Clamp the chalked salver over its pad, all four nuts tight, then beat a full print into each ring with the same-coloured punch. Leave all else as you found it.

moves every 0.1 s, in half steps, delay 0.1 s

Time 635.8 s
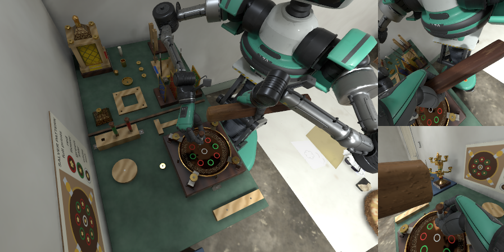C560 R528656327560572464454494411000t519542622i522562623m506542609r490538559l479538555e486620449 L568632338526594477515472405000t515454622i520438624m504444623r488441620l473430609e631601297

R526514498499496502500
R511504499500498500500 Lt502484493r500502499l499502500
hold
hold
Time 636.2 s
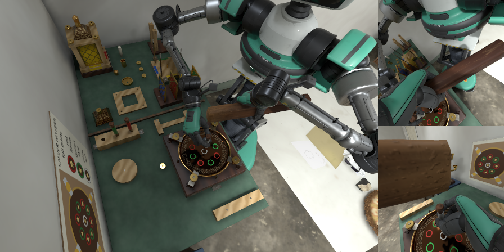C560 R533659327561572465457493410000t519542622i522562623m506542609r490538559l479538555e486622446 L568632338526594477515472405000t515454622i520438624m504444623r488442620l472431609e631601297

hold
Ll500503500
R501498503
L502498501
R499498502
R499498502
hold
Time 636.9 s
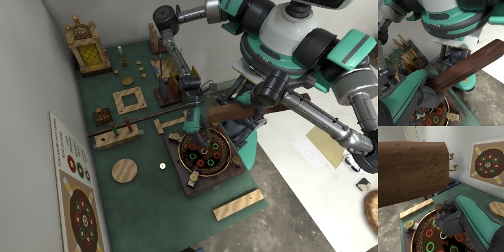C560 R533659327561572465456493410000t519542622i522562623m506542609r490538559l479538555e486622447 L568632338526594477515472405000t515454622i520438624m504444622r488442620l472431609e631601297

hold
R501500503501500503500
R503502503503500503500
R505506504505500506500
R507512504506500506500
